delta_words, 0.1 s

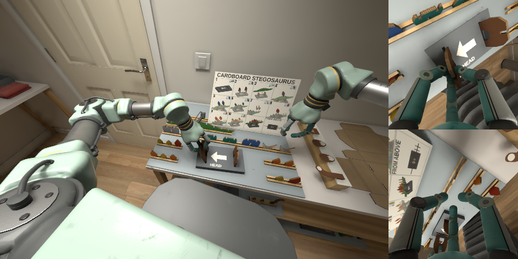R 404 423 360, 0 100 0, -21 0 -98, 24, tips 0 -20 147, 17 10 146, -17 10 146. L 34 485 322, 42 91 -6, 90 -42 -12, 0, tips 0 11 146, 6 -5 144, -1 -6 143. Base. Camera 586, 0 75 66, 100 0 0

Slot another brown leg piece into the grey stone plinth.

R right 0 open 1t500500500i500500500m500500500 L away 1 open 6t500482489i484511487m513513488 B500500500
